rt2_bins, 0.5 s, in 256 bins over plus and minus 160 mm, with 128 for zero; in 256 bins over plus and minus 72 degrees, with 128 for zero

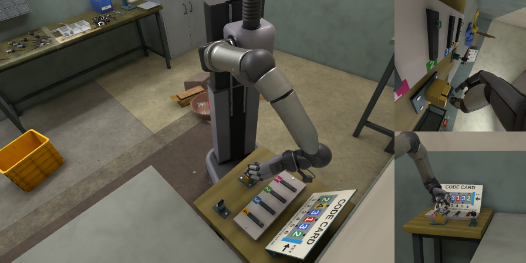R 448 -185 64, -73 -38 -56, 38 -92 13, 5, tips 13 27 104, 14 52 105, 6 36 59, -8 34 53. Base. Camera 847 -413 695, -70 13 -70, 29 95 -11

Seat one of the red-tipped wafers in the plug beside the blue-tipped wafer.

0 127 128 133 142 122 167 235 128 128 128 128 127 128 127 129 129 128 128 129 128 128 128
